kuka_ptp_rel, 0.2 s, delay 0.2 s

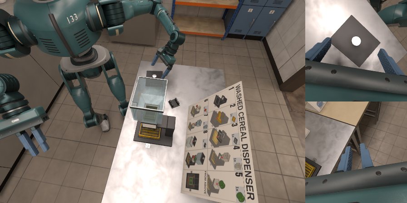R joints 114 44 -109 120 -124 67 -98, 530 -139 258, 74 7 -67, 9 -100 0, 20. L joints 113 128 -122 125 101 -83 -84, 204 391 73, 6 -50 -86, -99 -11 0, 110. Torso joints 378. Base. Camera 746 146 708, -48 19 -86, 36 93 0

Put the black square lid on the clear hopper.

; hold
